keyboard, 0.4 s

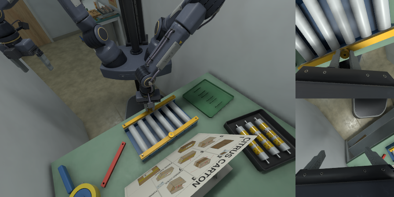R -523 325 473, 0 100 0, 100 0 -1, 110. L -43 574 398, 0 100 0, -100 0 -7, 24. Base. Camera 1454, -7 78 63, 100 9 0

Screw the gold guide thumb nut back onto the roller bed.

L> e1 z12
